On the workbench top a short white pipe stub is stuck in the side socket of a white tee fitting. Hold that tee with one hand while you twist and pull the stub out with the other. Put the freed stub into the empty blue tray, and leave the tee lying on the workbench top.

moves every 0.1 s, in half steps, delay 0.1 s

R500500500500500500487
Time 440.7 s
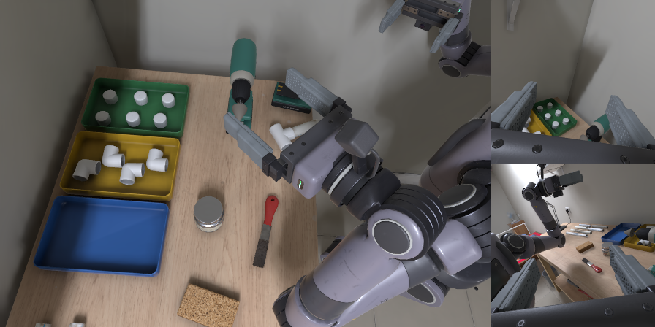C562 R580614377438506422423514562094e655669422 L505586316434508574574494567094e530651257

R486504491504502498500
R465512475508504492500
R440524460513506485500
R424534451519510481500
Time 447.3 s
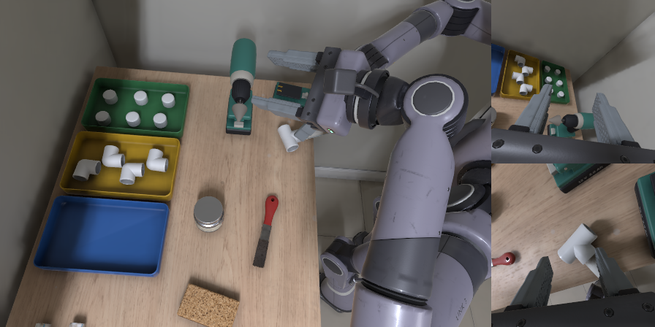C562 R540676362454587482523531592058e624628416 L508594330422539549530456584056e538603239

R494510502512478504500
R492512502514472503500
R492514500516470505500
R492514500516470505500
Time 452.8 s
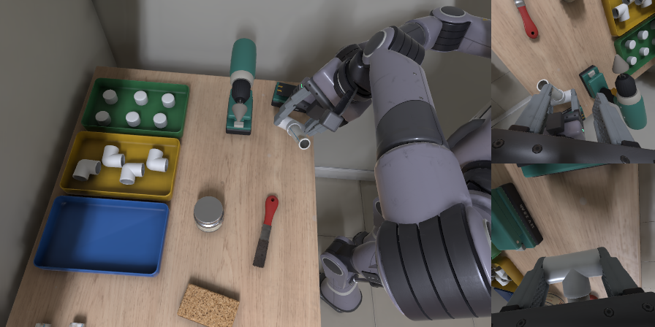C562 R533677364455588485588540475064e620634408 L530636343465592517430462560056e541572263

R496498500484534495500 L508532508503490486500
R496498502484532495500 L506528508504492488500
R496496502486526497500 L506526506502494490500
R498496500490520496500 L504522504502494492500
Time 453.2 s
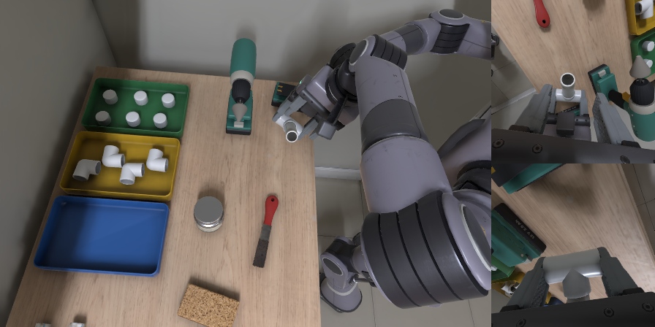C562 R532676364456588486581533452064e619635407 L532642345473595517423468554056e539573265

R500498498494510498500 L502512502
hold
R500500500500500500500
hold
L500502502
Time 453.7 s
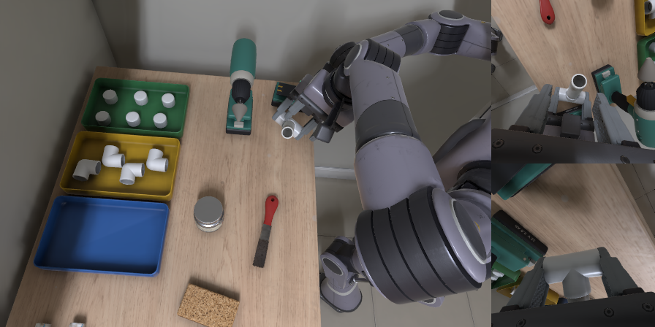C562 R532676364456589486579531447064e619635407 L532644345474595517421469553056e539573266

L492516510
L483534519
L479548521498500500500
L481554519e479510537
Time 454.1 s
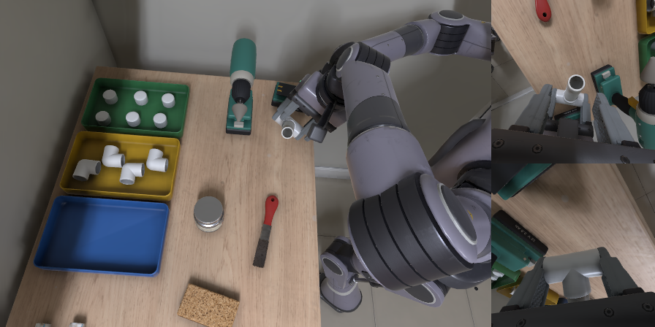C562 R532676364456589486579531447064e619635407 L529650348474595517421469554056e537573271

L484546513
L490534508
L496518504
hold
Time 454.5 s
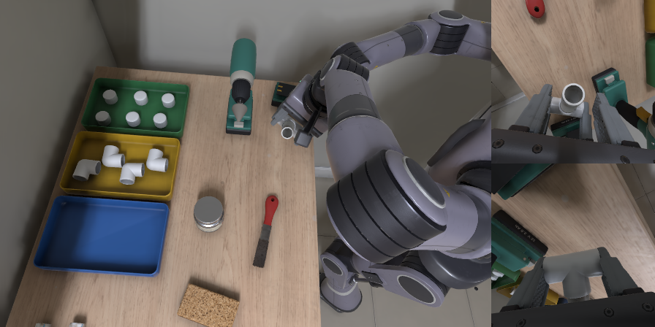C562 R532676364456589486579531447064e619635407 L527658350474595516421469554056e534575276

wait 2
L500500500500500500460
L500500500500500500460
L500500500500500500460
hold
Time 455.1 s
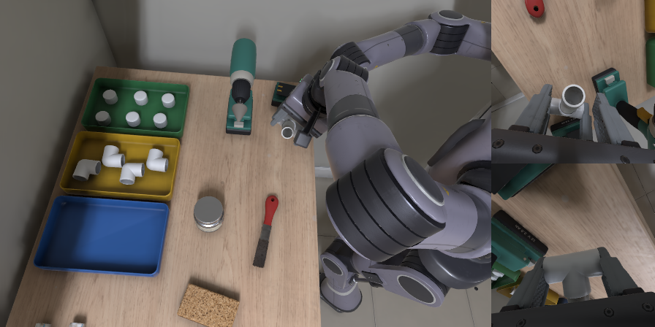C562 R532676364456589486579531447064e619635407 L527658350474595516422469554050e534575276

L500500500500500500460
L498500500500500500474
hold
hold
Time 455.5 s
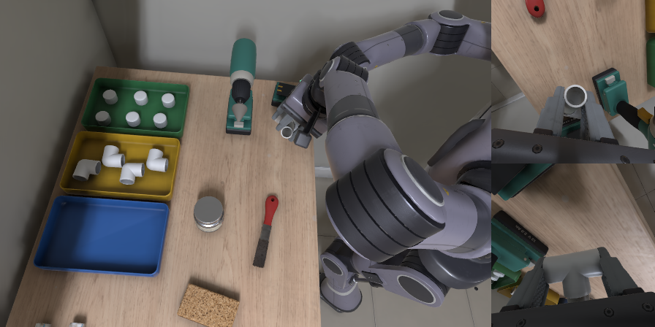C562 R532676364456589486579531447064e619635407 L527658350474595516421469554025e534575276

L500498500500496496500
L500496500498488488500
L498496498495482484500
L498496498495480482500
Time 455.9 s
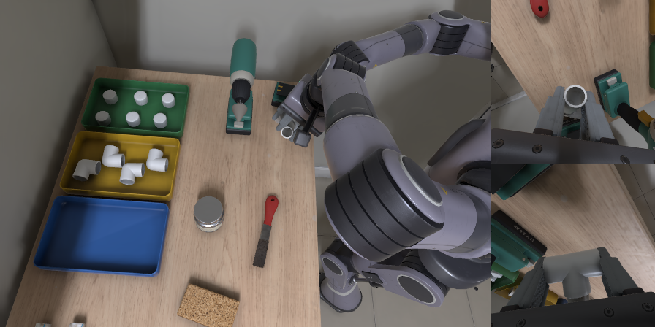C562 R532676363458589484580529447064e619635407 L527658350478597513417475550025e533575276

L498494496498488490500
L496492494502504506500
L496488492505516518500
L496486490507522524500
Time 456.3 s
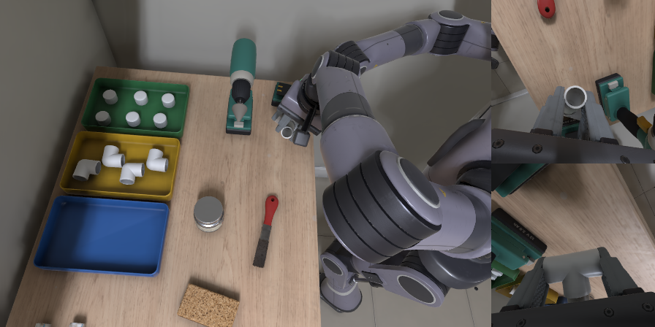C562 R531675363455588485578531446064e619635407 L527657349477596514418473550025e534575275

L494484488507522522500
L491482484503516516500
L491478482500510512500
L489474478498506510500
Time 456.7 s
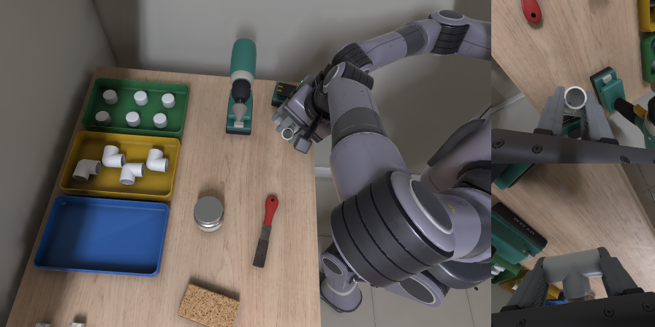C562 R531674361454587484578532446064e619635406 L527655347471594520425465557025e535576269

L487470476498506510500
L487468472
R507528534 L485466471498506512500
L493474480503510514500
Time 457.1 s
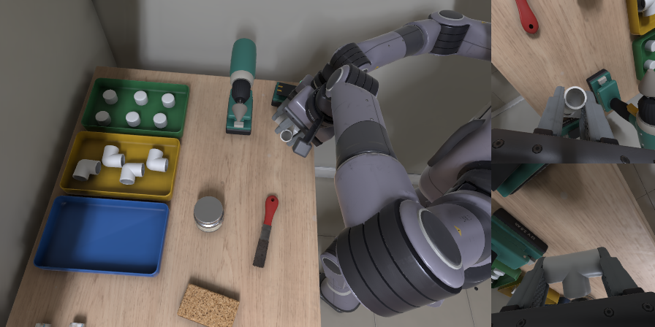C562 R532676364456589485579531447064e619635407 L525650343468592522429461559025e537577262

L497486486502510512500
L498494494
hold
hold
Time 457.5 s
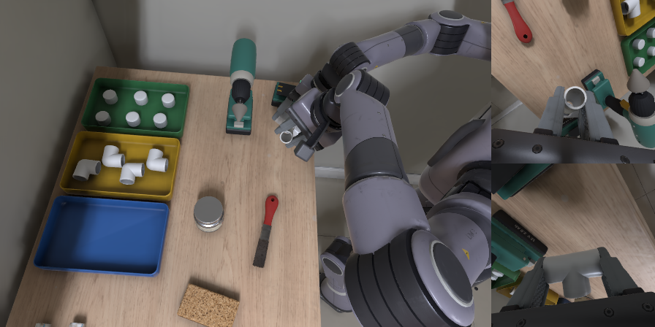C562 R532676364456589485579531447064e619635407 L524648341464590524434457562025e538579258

hold
R500502500504492502500 L482508489506494498500
R502504502510480504500 L459516476512486494500
R502504502514472503500 L439520464518478491500
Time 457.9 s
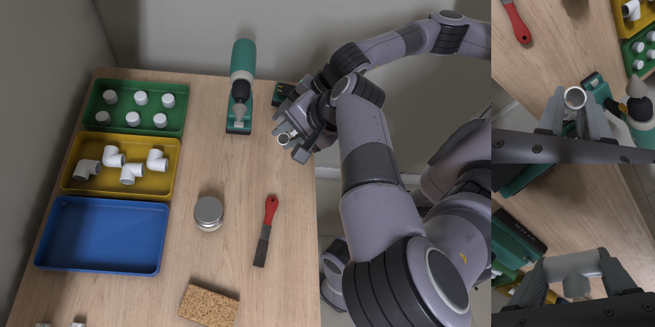C562 R532677364456588486582534454064e619635407 L520650338465590526430456557025e536584254

R504504502516468505500 L426522461522474491500
R504504502514470505500 L426520463522476491500e496614438
R502504502514472503500 L433518467518478491500e510562456
R502504502514470503500 L431518467518478491500e525508469
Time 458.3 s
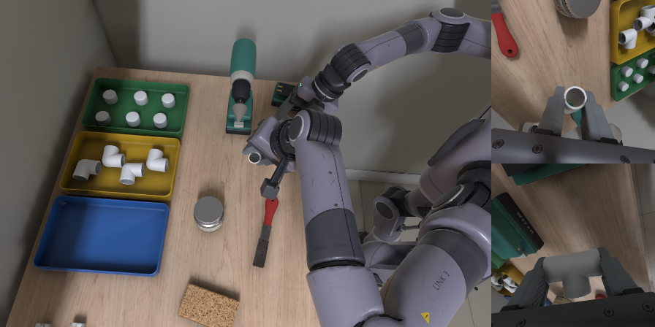C562 R533678364456589485589540477064e620635408 L505655330466588533419455537025e536604241

R502504500514468505500 L422516461520474491500e531480475
R502504500516466505500 L412516455522472489500
R502504500516466505500 L408518454524472489500
R502506502516466505500 L408518456524472489500
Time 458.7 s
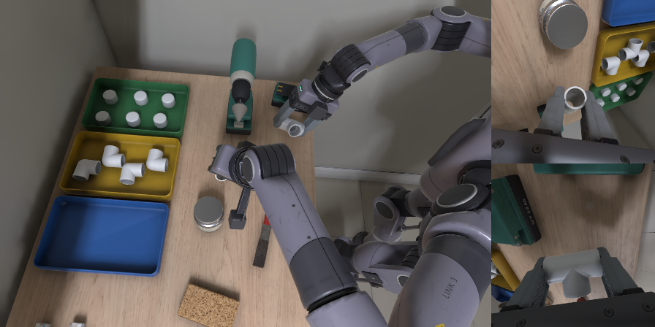C562 R533678364456589485589545504064e620634409 L487658321466585540411457513025e541601237

R502506502516466505500 L408516456524472489500
R502506500518466505500 L410516458524472489500
R500506500516466505500 L412516459522472489500
R500506500516464505500 L414518461522472489500
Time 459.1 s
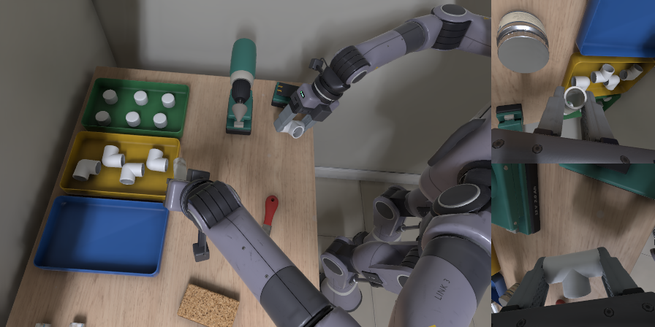C562 R533680364456589485583546532064e620633409 L468662311463580547407465487025e540606236

R500506502516466505500 L416520463522472489500
R500506500518466505500 L419522465524472491500
R500504500516466505500 L423524467524472491500
R502506500516464505500 L429526467524472489500
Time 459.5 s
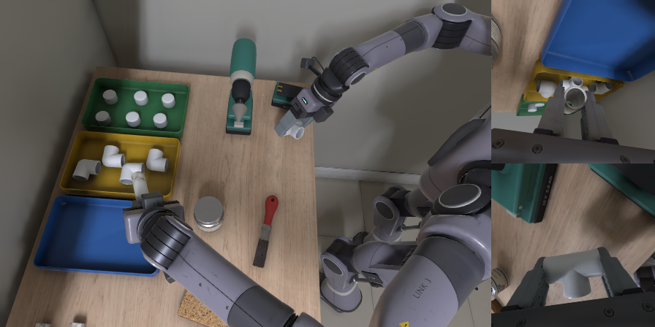C562 R533681364457589485569544558064e620633410 L451667303459575552410476464025e535615239

R500506500516466505500 L435528471522474489500
R500506500516466505500 L439530474522472489500
R500506500516466505500 L447536478524472489500
R500508500518464505500 L453542482522474491500
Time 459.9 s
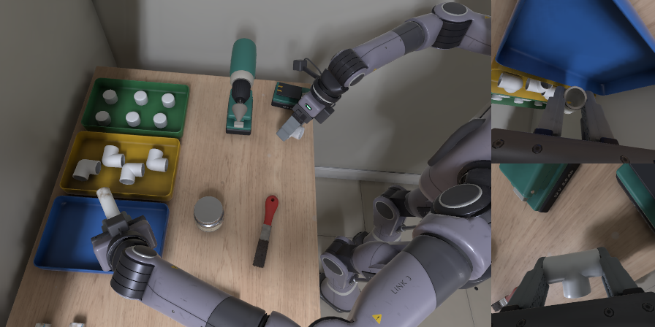C562 R533682364457589484550538578064e620632410 L438674297454569556418491443025e531625244

R500506500518464505500 L459554484518478493500
R500506498516466505500 L470556489512484494500
R500506498516466505500 L484550495506492498500
R500508498516464505500 L494534498
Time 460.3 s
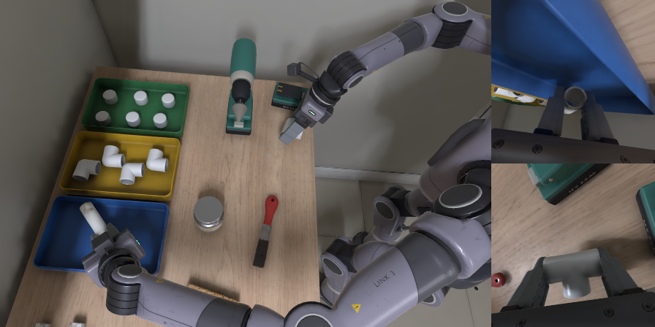C562 R533684364457589485526528592064e620632409 L432685295450566556425500434025e528634250

R498508500516464505500 L498518498500500500500
R498508500516466505500
R500508500516466505500
R500506500516466505500
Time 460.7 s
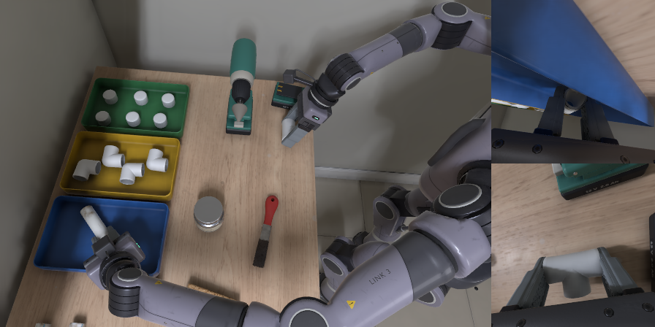C562 R533686364458589484500517599064e619632409 L431687295450566556425500434025e528635251

R500508500518466505500
R498508498516466505500
R498508500514468505500
R500510500512474504500
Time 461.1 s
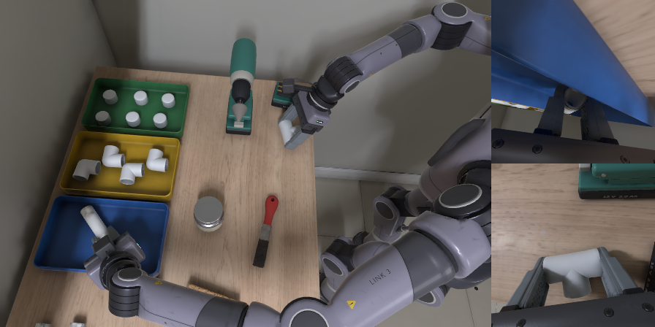C562 R533687364458590485475505597064e619632408 L431687295450566556425500434025e528635251

R500514500510482504500
R498514498506490502500
hold
hold
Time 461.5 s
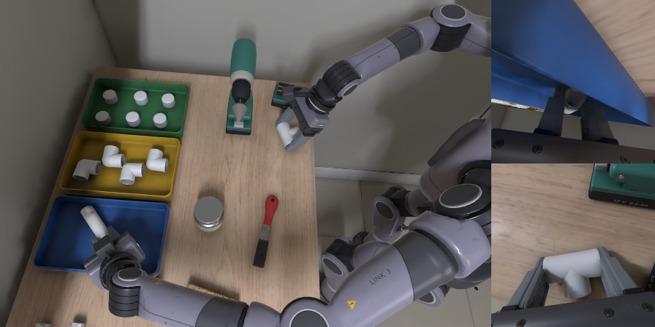C562 R533689364458590486467500594064e619632407 L431687295450566556425500434025e528635251

L500502500
L500506500
hold
hold
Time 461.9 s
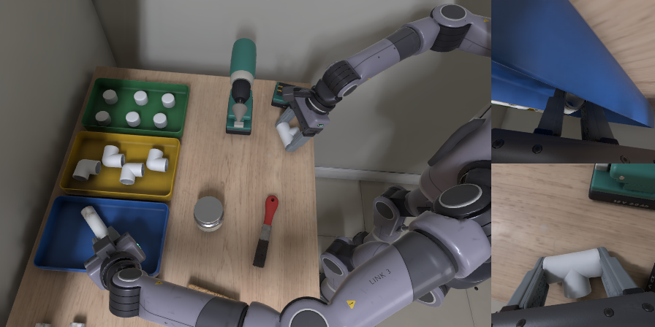C562 R533689364458590486467500594064e619632407 L431688295450566556425500434025e528636251

hold
R500502500498500500517 L500502502500500500523
hold
hold
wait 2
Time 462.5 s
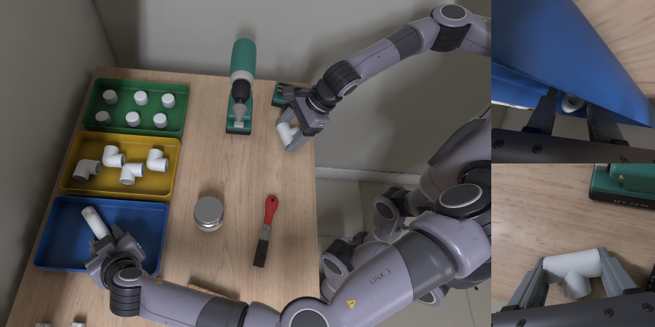C562 R533689363458589485466500594078e619632408 L432688295450566556425500434048e528636251

hold
R502492504 L504494494
R510474508 L511480486
R518450507 L521458475
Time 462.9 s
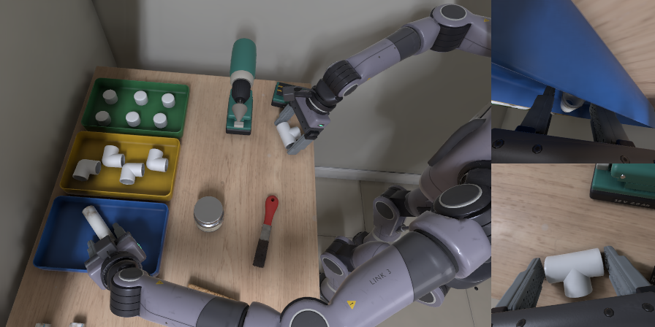C562 R533688364458590485467500594081e620631409 L432687294450566556425500434048e529633249

R524430507 L529442469
R526422507 L533438467
R524424507 L531440469
R520436507 L525448473
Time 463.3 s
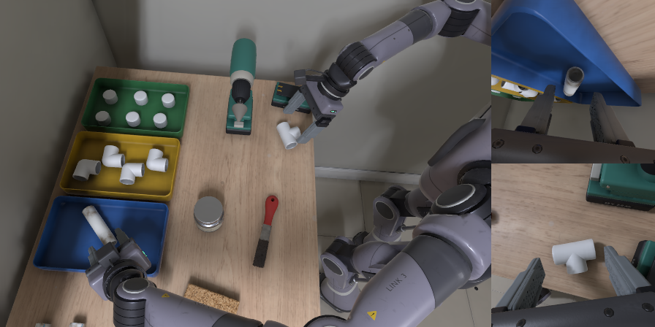C562 R538674366458589485467500594081e622623415 L438676287450566556425500434048e534617241

R516450505 L519458479
R510466504 L513474485
L506488494
hold
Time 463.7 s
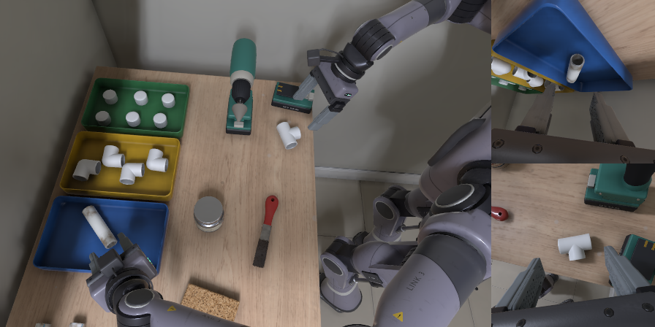C562 R541664367458589485467500594081e624619417 L442667283450565556425500433048e537609239

hold
hold
hold
R500500500
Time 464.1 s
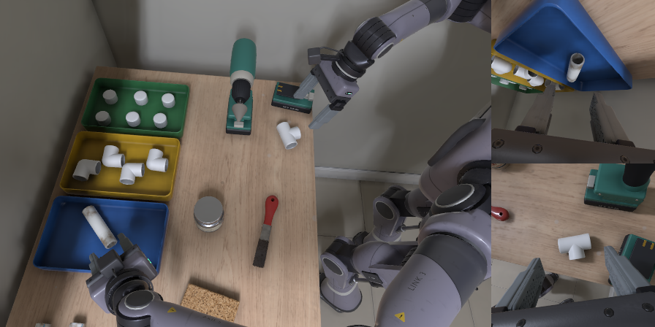C562 R541664367458589485467500594081e624619417 L442667283450566556425500434048e536610239

hold
hold
hold
hold
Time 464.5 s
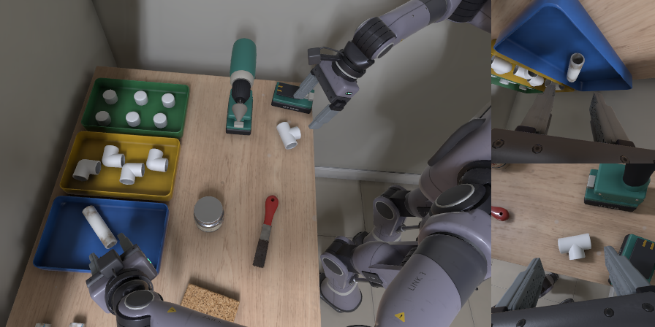C562 R541664367458589485467500594081e624619417 L441667284450566556425500434048e536610239

hold
hold
hold
hold
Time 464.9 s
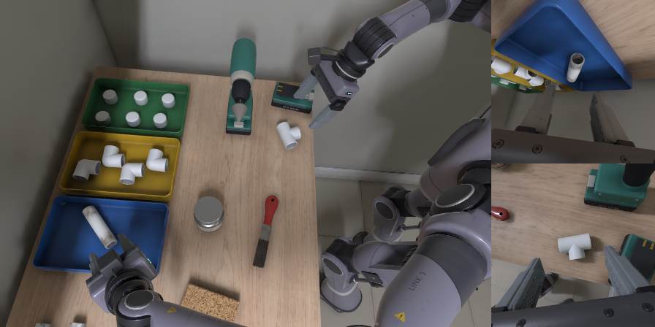C562 R541664367458589485467500594081e624619417 L441667284450566556425500434048e536610239

done
